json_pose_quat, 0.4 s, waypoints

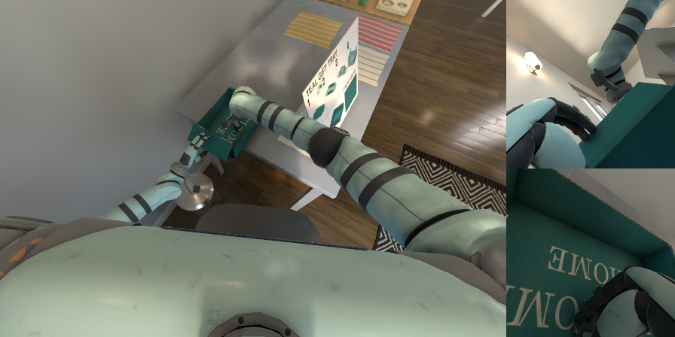R 505 116 811, -21 -12 -97, 83 50 -24, 0, tips 10 29 103, 18 35 102, 4 38 103. L 396 213 862, 81 -40 -43, -39 19 -90, 50, tips 13 -6 104, 17 -69 105, 4 -69 105. Base. Head 6 63. Camera 89 8 1400, 39 4 -92, 10 -100 -1
{"right": {"position": [0.505, 0.116, 0.811], "rotation": [0.061, -0.487, -0.865, 0.104], "gripper": 0.000, "thumb": [0.010, 0.029, 0.103], "index": [0.018, 0.035, 0.102], "middle": [0.004, 0.038, 0.103]}, "left": {"position": [0.396, 0.213, 0.862], "rotation": [0.282, -0.447, 0.718, -0.453], "gripper": 0.050, "thumb": [0.013, -0.006, 0.104], "index": [0.017, -0.069, 0.105], "middle": [0.004, -0.069, 0.105]}, "base": [0.000, 0.000, 0.000], "head": [0.099, 1.100]}

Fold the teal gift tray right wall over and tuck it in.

{"right": {"position": [0.504, 0.115, 0.805], "rotation": [0.061, -0.487, -0.865, 0.105], "thumb": [0.011, 0.031, 0.102], "index": [0.019, 0.040, 0.105], "middle": [0.003, 0.041, 0.104]}, "left": {"position": [0.402, 0.210, 0.865], "rotation": [0.264, -0.458, 0.738, -0.420], "gripper": 0.032, "thumb": [0.013, -0.015, 0.104], "index": [0.017, -0.064, 0.105], "middle": [0.004, -0.067, 0.105]}}
